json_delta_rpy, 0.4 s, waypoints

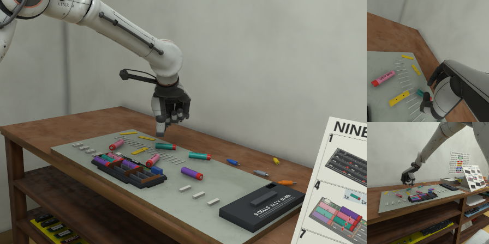R 739 75 63, 2 0 -100, 83 55 2, 10, tips 24 44 154, 25 90 157, 9 61 105, -14 57 94, -31 56 85. Base. Camera -110 -701 437, 74 61 -28, 64 -76 5

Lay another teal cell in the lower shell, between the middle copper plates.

{"arm": {"position": {"x": 0.7, "y": -0.8, "z": -44.3}, "rotation": {"roll": 0.7, "pitch": 0.0, "yaw": -0.5}, "thumb": {"thumb_x": 0.2, "thumb_y": -0.7, "thumb_z": 0.0}, "index": {"index_x": -0.2, "index_y": 0.1, "index_z": -0.3}, "middle": {"middle_x": -0.4, "middle_y": 0.7, "middle_z": 0.1}, "ring": {"ring_x": 0.0, "ring_y": 0.1, "ring_z": -0.7}, "little": {"little_x": 0.6, "little_y": 0.0, "little_z": -0.8}}}
